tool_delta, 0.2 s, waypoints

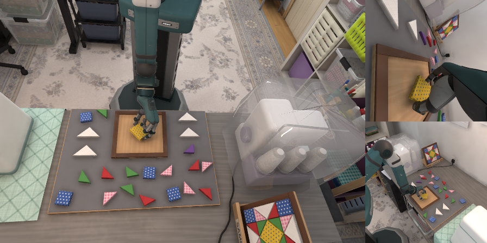R -53 739 430, -40 86 -30, 60 0 -80, 38, tips 15 10 124, 15 82 125, 6 44 69. Base. Camera 782, 12 83 54, 99 -14 0

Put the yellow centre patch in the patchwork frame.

R503500505500501501486t500503500i500497500m500500500 B500500500
